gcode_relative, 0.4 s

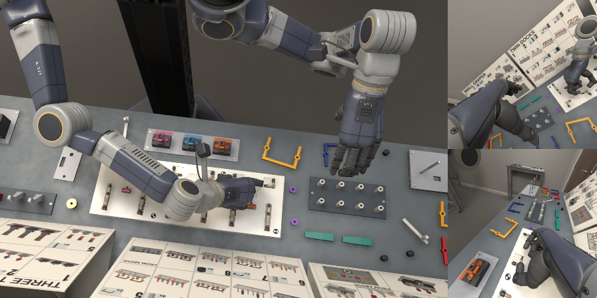R 338 298 49, -48 -1 -88, 0 100 0, 19, tips 17 23 106, 17 71 107, 6 43 74, -10 40 66, -22 39 59. L 309 480 281, 0 0 -100, -100 0 0, 96, tips 15 12 123, 21 -106 124, 4 -106 125, -13 -107 122, -28 -104 102. Base. Camera 628 273 1006, -36 -2 -93, -12 99 2

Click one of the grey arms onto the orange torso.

T1 G91 G1 X0.9 Y0.9 Z-2.5 A0.4 B0.6 C0.0 S18.4
